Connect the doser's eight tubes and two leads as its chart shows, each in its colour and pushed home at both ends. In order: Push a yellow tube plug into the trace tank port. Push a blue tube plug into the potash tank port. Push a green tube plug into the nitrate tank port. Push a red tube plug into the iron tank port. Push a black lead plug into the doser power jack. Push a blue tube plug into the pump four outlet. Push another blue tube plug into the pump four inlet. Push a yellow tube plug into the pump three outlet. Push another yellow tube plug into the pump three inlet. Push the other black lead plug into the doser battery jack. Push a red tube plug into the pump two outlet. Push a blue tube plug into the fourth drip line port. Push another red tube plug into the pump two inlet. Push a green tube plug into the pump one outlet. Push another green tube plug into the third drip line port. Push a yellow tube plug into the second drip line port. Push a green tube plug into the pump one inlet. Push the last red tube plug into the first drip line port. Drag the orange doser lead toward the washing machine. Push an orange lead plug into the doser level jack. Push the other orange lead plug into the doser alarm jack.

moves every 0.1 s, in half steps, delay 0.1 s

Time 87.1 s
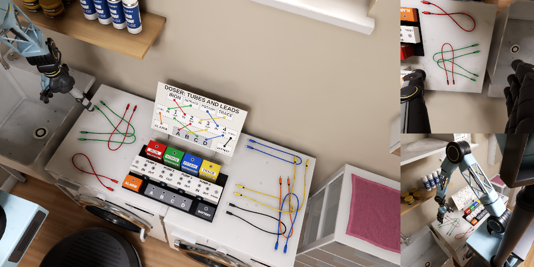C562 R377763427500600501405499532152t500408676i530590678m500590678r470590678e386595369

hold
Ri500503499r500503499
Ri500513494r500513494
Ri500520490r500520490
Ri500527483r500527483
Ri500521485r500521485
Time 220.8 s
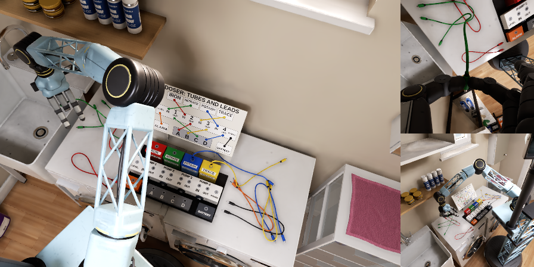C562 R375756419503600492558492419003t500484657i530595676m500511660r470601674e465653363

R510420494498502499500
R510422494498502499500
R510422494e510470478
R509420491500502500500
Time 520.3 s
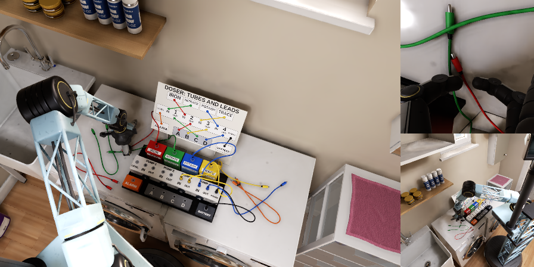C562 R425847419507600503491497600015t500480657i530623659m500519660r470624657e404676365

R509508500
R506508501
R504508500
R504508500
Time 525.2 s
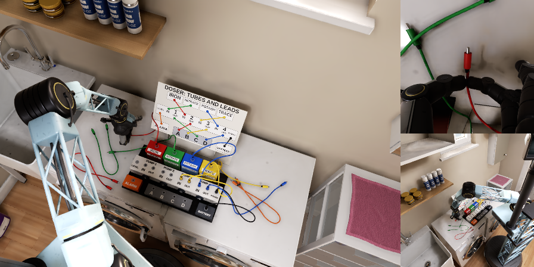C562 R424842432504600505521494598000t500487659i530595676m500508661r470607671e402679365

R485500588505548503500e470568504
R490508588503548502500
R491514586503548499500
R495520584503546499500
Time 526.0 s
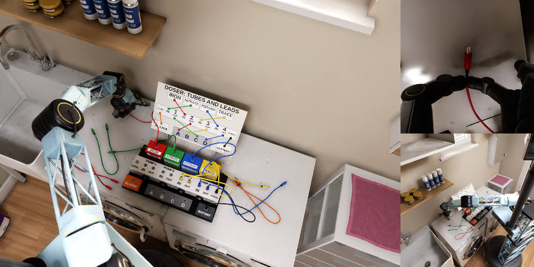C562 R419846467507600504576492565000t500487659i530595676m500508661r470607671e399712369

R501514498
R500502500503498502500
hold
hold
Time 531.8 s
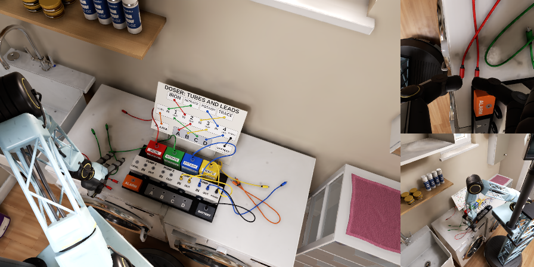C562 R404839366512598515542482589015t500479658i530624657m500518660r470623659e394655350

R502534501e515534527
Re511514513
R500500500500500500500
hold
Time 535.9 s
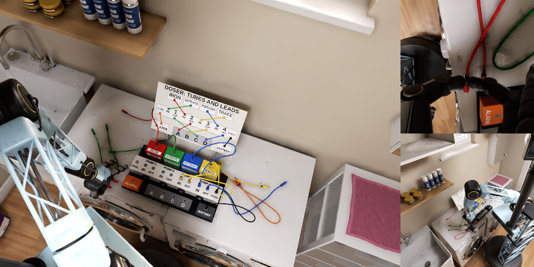C562 R405845365514599507547488588004t500485658i530615665m500512660r470613667e388662350

hold
Rt500508496i500503498m500487493r500501499
Rt500509495m500486492
hold
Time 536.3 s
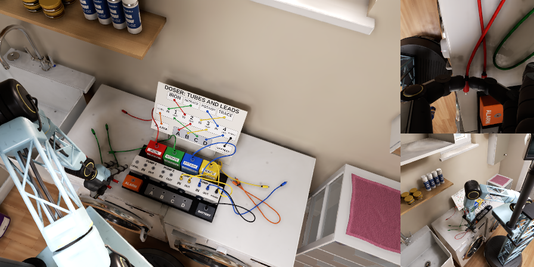C562 R405845365514599507547488588004t500485658i530612667m500512660r470614666e387662350

Rt500510495i500501499m500484491r500501499e505500503
Re509498505
Rt500511494i500499501m500483490r500502499e510498506
Rt500511493i500497502m500482489e510498506
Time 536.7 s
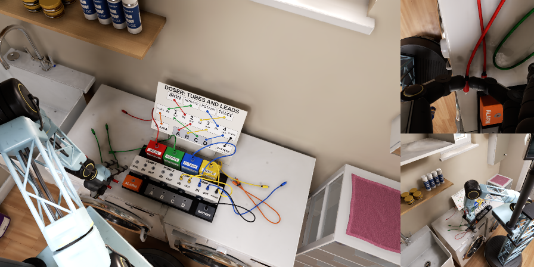C562 R406845365514599507547487588004t500485658i530614666m500512661r470610669e388662351

R500500500e514498508
Rt500512492i500497502m500480487r500500499e516498509
Ri500496502r500499501e517498510
Rt500513492i500496503m500479486r500496503e521498512
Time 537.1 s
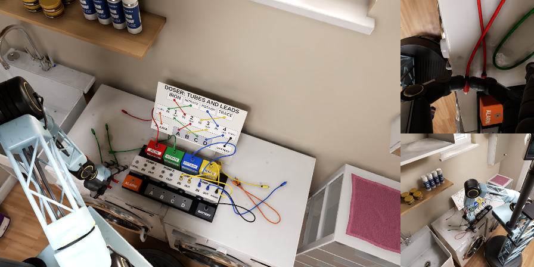C562 R406845365514599507546487588004t500485658i530611668m500512661r470612667e391662352

Ri500495503r500494504e524498514
Rt500514491i500496502m500478485r500498501e528498516
Ri500499501m500477485e534500517
Ri500497502m500477484r500504497e539500520
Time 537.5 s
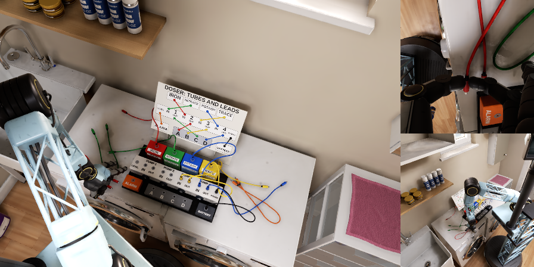C562 R405845365514599507546487588004t500485658i530605672m500512661r470605672e395661355

Rt500515490i500497502m500476483e543502522
R501500498i500500499r500504497e546502524
Ri500500499e549504523
Ri500499501r500505497e554506523
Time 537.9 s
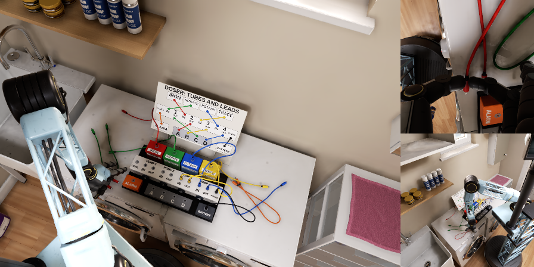C562 R406845365514599507546487588004t500485658i530603673m500512661r470603673e404661359

R500500500499502502500i500494503r500505497e558506523
Ri500495502e556508522
Ri500499500e555510521
R501500498i500498501e555512521
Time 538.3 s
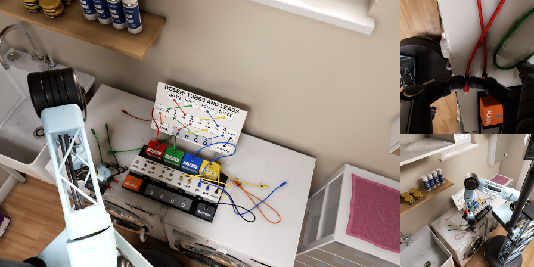C562 R405845365514599506547488587004t500485658i530598675m500512661r470607671e415663364

R501500498i500496502e557514520
Re562518521
Re560520520
Re557520518
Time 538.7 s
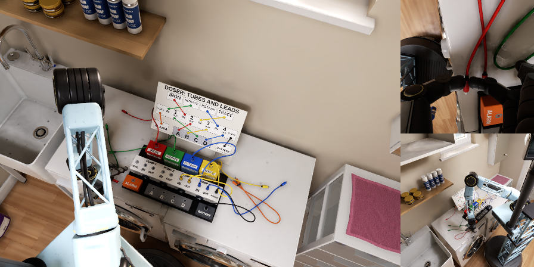C562 R406845365514599507547488587004t500485658i530596676m500512661r470608671e427666368

Re557522516
R499502497e562526516
Re558528514
R500494500e550518509
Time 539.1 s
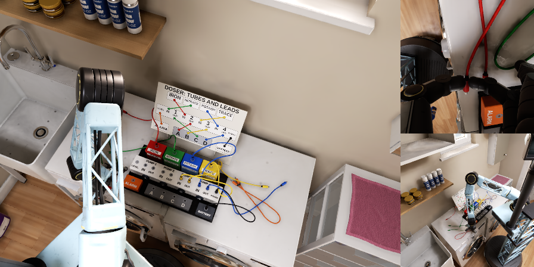C562 R405845365514599507547488587004t500485658i530595676m500512661r470608671e439670371

R500476500e533492498
R500456500e518464487
R500436500e511440476
R497422501e511426467
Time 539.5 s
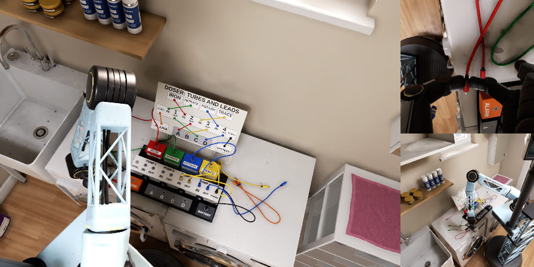C562 R406838365514599507547487587004t500485658i530595676m500512661r470608671e446669371

R497414501e514420462
R498408503e522418457
R498406503498504499500e521420454
R498408503498512499500
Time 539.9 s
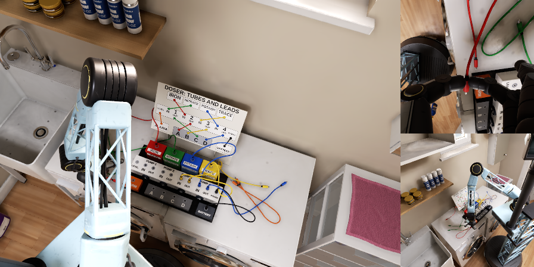C562 R405820365514599507547487587004t500485658i530595676m500512661r470608671e449652363

R498408503498528499500
R495408504497540501500
R495408504499546502500
R497408505501546503500
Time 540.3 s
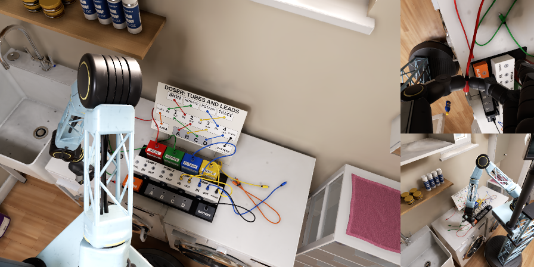C562 R405801366515599504565488575004t500485658i530595676m500512661r470608671e455637353

R496408503504546505500
R495408502509546509500
R494410499516546513500e509418406
R494412494519544515500e495416394
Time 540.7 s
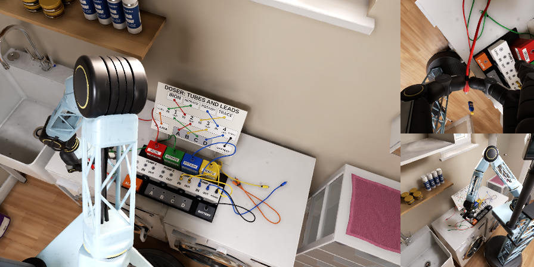C562 R404781366511599505586488549004t500485658i530595676m500512661r470608671e460622339

R489414491522542514500
R489418491521540512500
R489420491520540509500
R489420491521538507500
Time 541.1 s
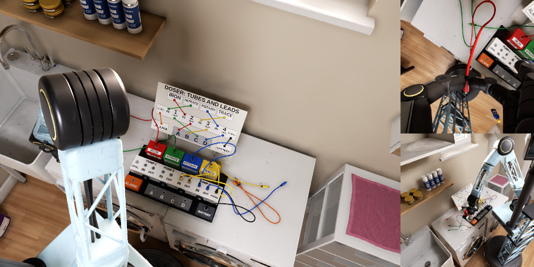C562 R402764365505598518598492519004t500485658i530595676m500512661r470608671e457605316

R486420488524540506500
R486418488525542505500
R484414487524542502500
R483412489526544498500
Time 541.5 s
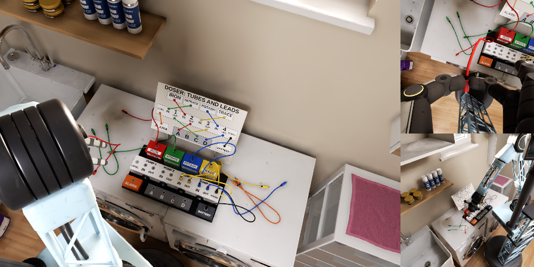C562 R399747363508594533599496488004t500485658i530595676m500512661r470608671e449594291

R483412489527544497500
R484418491525542496500
R486428492521536496500
R490440494517530494500
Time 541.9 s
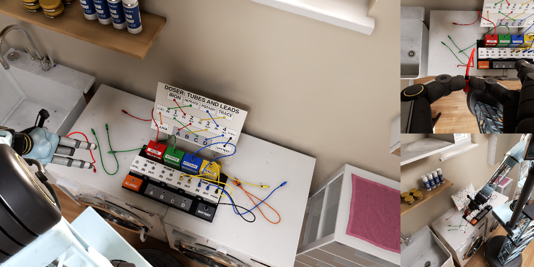C562 R396727360523586546589500455004t500485658i530595676m500512661r470608671e442590270

R493458496511522492500
hold
R500498500501502498500
R502500501
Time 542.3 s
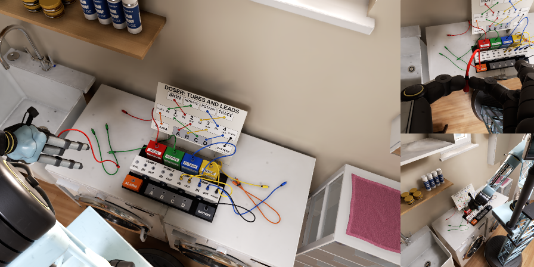C562 R395721360530582548584501446004t500485658i530595676m500512661r470608671e442590269

hold
hold
hold
hold
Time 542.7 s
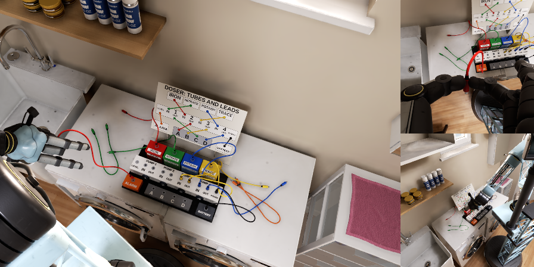C562 R395721360530582548584501446004t500485658i530595676m500512661r470608671e442590269

hold
hold
hold
hold
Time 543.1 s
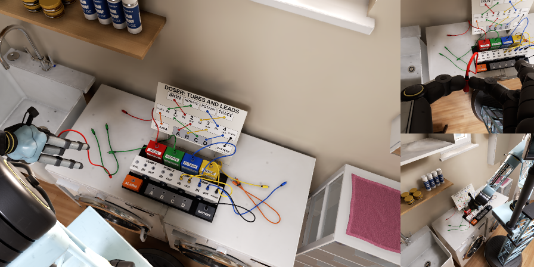C562 R395721360530582548584501446004t500485658i530595676m500512661r470608671e442590269

hold
hold
hold
hold
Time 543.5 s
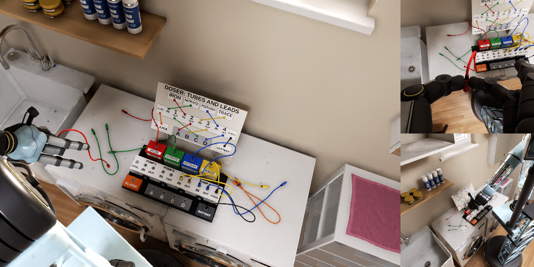C562 R395721360530582548584501446004t500485658i530595676m500512661r470608671e442590269

hold
hold
hold
hold
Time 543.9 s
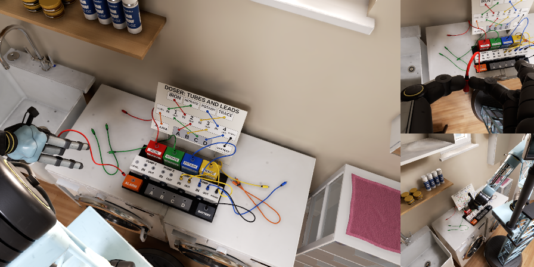C562 R395721360530582548584501446004t500485658i530595676m500512661r470608671e442590269

hold
hold
hold
hold
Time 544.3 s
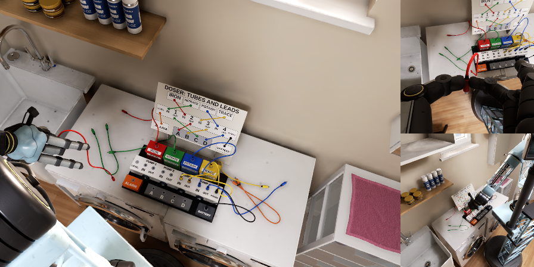C562 R395721360530582548584501446004t500485658i530595676m500512661r470608671e442590269

hold
hold
hold
hold
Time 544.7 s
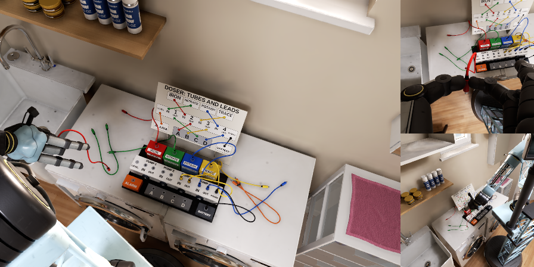C562 R395721360530582548584501446004t500485658i530595676m500512661r470608671e442590269

hold
hold
hold
hold
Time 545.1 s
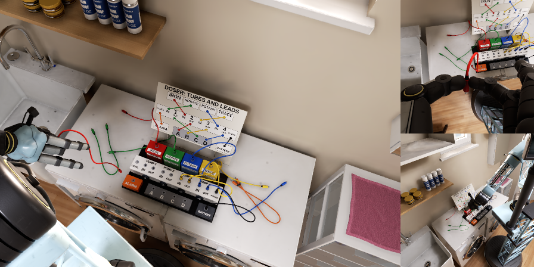C562 R395721360530582548584501446004t500485658i530595676m500512661r470608671e442590269

hold
hold
hold
hold
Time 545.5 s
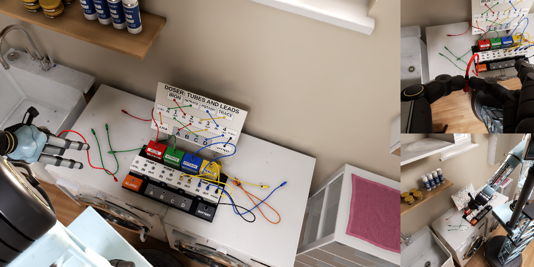C562 R395721360530582548584501446004t500485658i530595676m500512661r470608671e442590269

hold
hold
hold
hold
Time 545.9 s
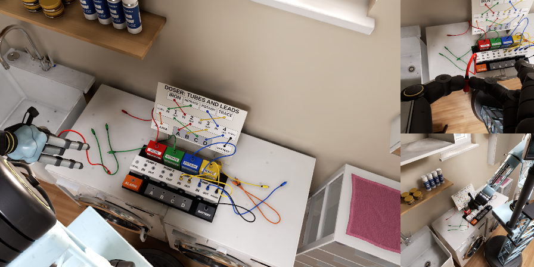C562 R395721360530582548584501446004t500485658i530595676m500512661r470608671e442590269

hold
hold
hold
hold
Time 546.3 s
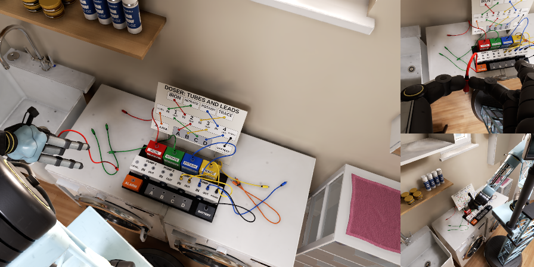C562 R395721360530582548584501446004t500485658i530595676m500512661r470608671e442590269

hold
hold
hold
hold
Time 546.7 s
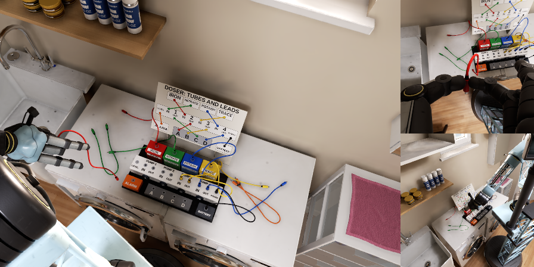C562 R395721360530582548584501446004t500485658i530595676m500512661r470608671e442590269

hold
hold
hold
hold
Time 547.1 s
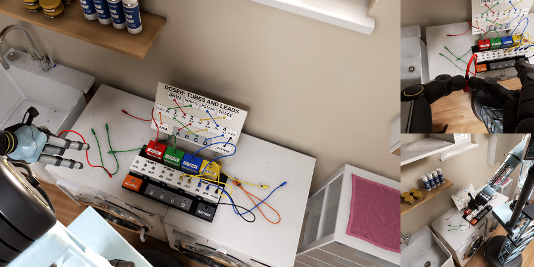C562 R395721360530582548584501446004t500485658i530595676m500512661r470608671e442590269

hold
hold
hold
hold
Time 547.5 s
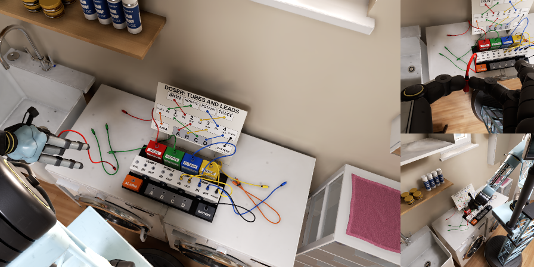C562 R395721360530582548584501446004t500485658i530595676m500512661r470608671e442590269

hold
hold
hold
hold
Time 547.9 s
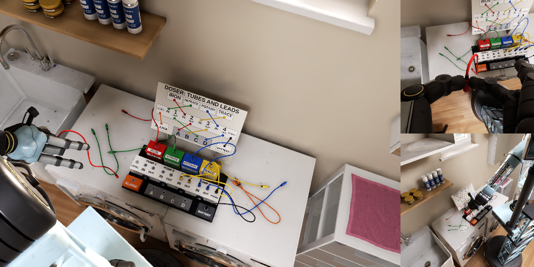C562 R395721360530582548584501446004t500485658i530595676m500512661r470608671e442590269

hold
hold
R497504530505506496500
R493508562507510492500
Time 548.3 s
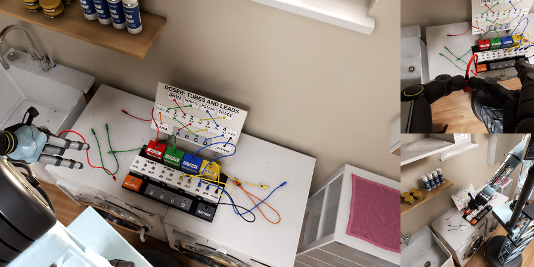C562 R395721360531582548584501446004t500485658i530595676m500512661r470608671e442590269

R488512587508512490500
R489510590510512490500
R489508585513514489500
R489508585513514489500
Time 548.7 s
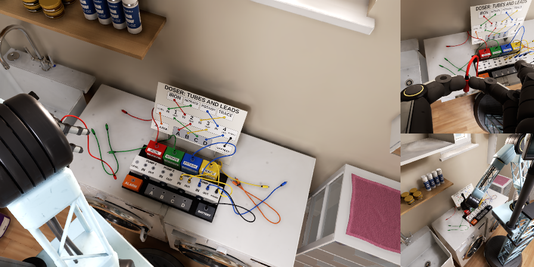C562 R393723378540577550579499439004t500485658i530595676m500512661r470608671e441595292

R489510590513514489500
R489510590513512489500
R488508587513512489500
R490508588513512489500
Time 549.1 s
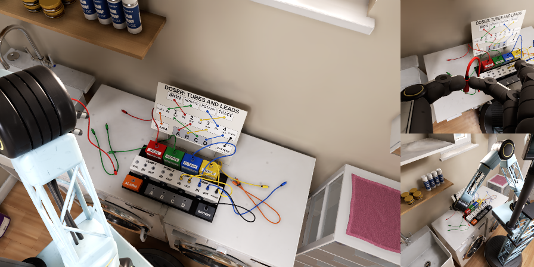C562 R391724396551570551572498431004t500485658i530595676m500512661r470608671e435604313

R489510590513512489500
R487510589513512489500
R488508587513512489500
R490508588513512489500
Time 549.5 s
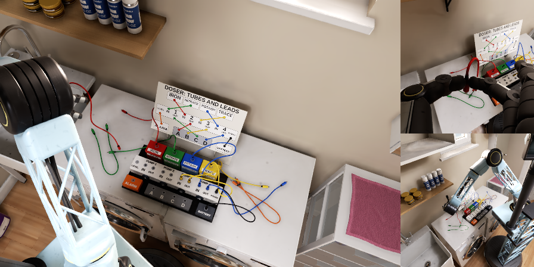C562 R388726415561562550565498424004t500485658i530595676m500512661r470608671e428616329

R495530563509508491500
R499564527
R507592499504500497500
R513610489
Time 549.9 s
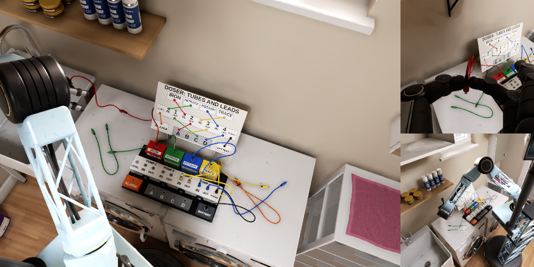C562 R387735426566556549560499420004t500485658i530595676m500512661r470608671e421627340

R530612475503500499500
R548602458503502499500
R565588440503504495500
R575578432506506490500
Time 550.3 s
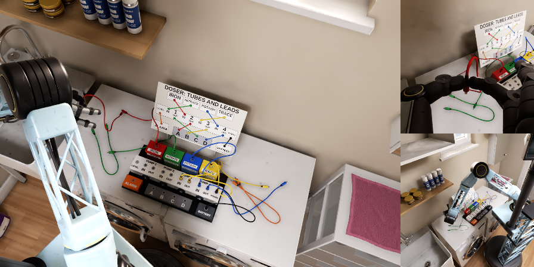C562 R395758420568554550559500420004t500485658i530595676m500512661r470608671e418636347

R577576431510506487500
R577574431510508487500
R580570430508508486500
R584568432509508484500
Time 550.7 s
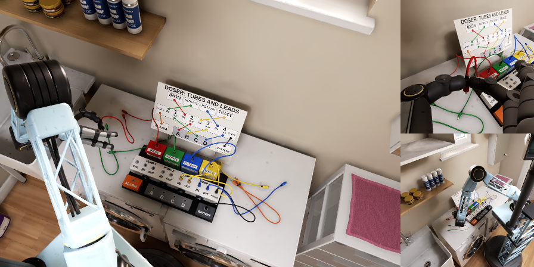C562 R411773405574545550556500417004t500485658i530595676m500512661r470608671e415642351

R589564435509508484500
R596556439509506484500
R603550443509506484500
R606546445509508484500
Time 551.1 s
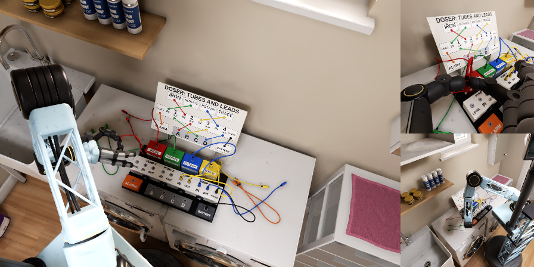C562 R431786392580533550553500415004t500485658i530595676m500512661r470608671e412653357

R605546446507508483500
R605544446507508483500
R606550449509508484500
R604558457510508483500
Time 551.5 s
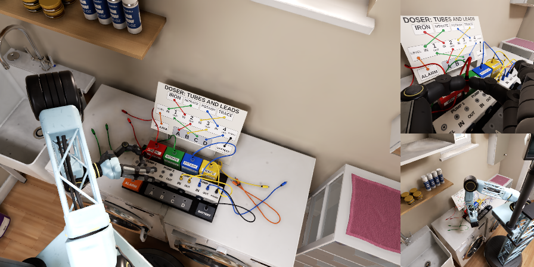C562 R453796381586521547548500412004t500485658i530595676m500512661r470608671e412667364

R595572468507506483500
R584582480506506485500e476622523
R568584490507506488500e460620510
R548582497506504490500e477614508
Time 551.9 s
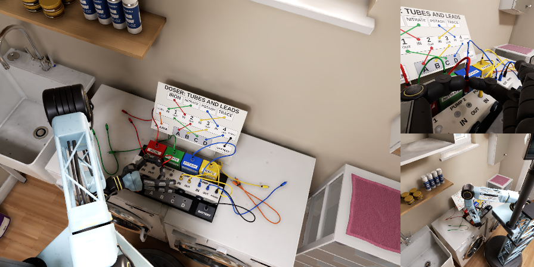C562 R473811375589508544544500410004t500485658i530595676m500512661r470608671e411690371

R530572503e498586508
R519558504
R506534501500500500500
R500514500
